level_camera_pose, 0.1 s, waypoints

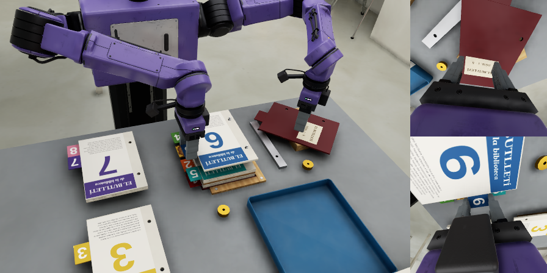R -6 645 650, 0 100 0, 33 0 -94, 43. L 325 650 792, 0 100 1, 43 0 90, 64. Base. Camera 726, 4 68 73, 100 -6 0
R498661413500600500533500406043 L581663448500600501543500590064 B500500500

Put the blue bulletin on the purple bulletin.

R498656413500600500533500406033 L581663448500600500544500590064
